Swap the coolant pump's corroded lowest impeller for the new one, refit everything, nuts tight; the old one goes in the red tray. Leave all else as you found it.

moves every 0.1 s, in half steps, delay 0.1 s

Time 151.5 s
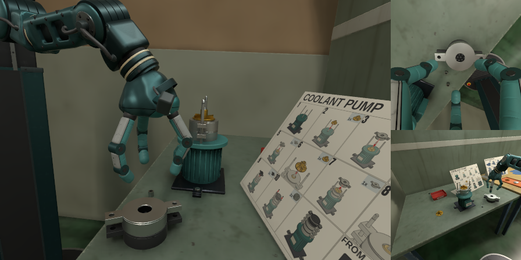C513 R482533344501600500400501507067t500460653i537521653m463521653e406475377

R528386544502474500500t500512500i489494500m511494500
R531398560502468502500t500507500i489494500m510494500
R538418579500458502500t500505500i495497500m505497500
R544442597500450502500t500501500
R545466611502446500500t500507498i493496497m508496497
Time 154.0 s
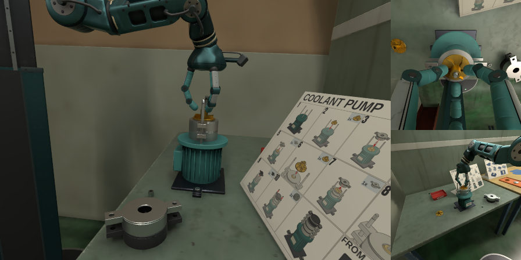C513 R506520400500600500441500419032t500476652i521512652m479512652e429465389

hold
hold
hold
Rt500505500i496498500m504497500
hold
hold
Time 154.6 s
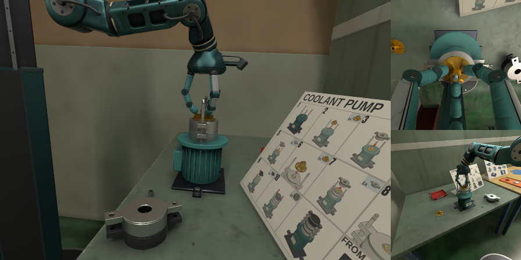C513 R506520400500600500441500419026t500479652i519511652m481511653e429465389

Rt500505500i496498500m505497500
Rt500505500i496498500
Ri496498500m505497500
Rt500501500i496498500m505497500
Rt500501499i499499499m502499499
Rt500506497i493496496m508496495
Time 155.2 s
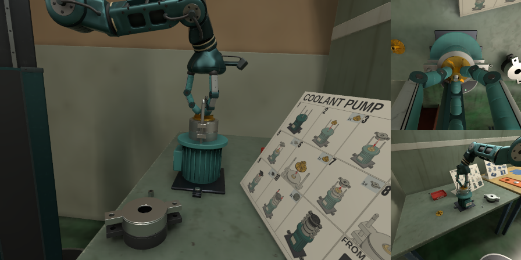C513 R506520400500600500441500419017t500483653i515508653m486508654e429465389

Rt500512494i487492492m513492491
Rt500514494i484491491m516490490
Rt500513494
R500490500
R500474500
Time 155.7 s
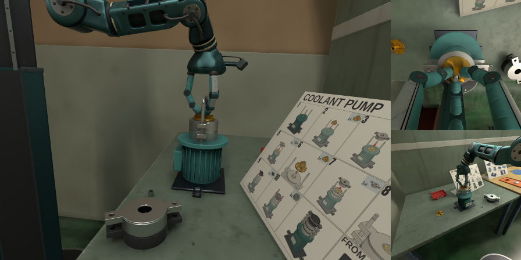C513 R506521400500600500441500419014t500485652i513508652m487508652e429465389

R500456498
R498442498
R498438498
R498438498500502500500
R497448486500508502500
